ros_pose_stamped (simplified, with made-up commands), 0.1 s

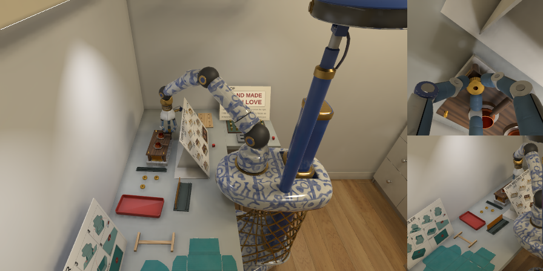R 496 -354 103, 0 0 -100, -9 100 1, 20, tips 0 -18 146, 18 7 147, -14 10 146. Base. Camera 308 827 993, -1 -78 -62, -100 1 1
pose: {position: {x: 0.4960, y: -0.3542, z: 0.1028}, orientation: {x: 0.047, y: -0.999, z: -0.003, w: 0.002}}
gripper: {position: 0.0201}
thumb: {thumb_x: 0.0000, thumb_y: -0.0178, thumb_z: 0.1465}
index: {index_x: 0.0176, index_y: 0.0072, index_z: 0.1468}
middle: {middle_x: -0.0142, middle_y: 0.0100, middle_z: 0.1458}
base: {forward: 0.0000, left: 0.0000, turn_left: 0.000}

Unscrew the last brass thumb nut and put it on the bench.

pose: {position: {x: 0.4967, y: -0.3537, z: 0.1051}, orientation: {x: 0.116, y: -0.993, z: -0.002, w: 0.003}}
gripper: {position: 0.0047}
thumb: {thumb_x: 0.0000, thumb_y: -0.0100, thumb_z: 0.1432}
index: {index_x: 0.0045, index_y: 0.0033, index_z: 0.1407}
middle: {middle_x: -0.0053, middle_y: 0.0039, middle_z: 0.1418}
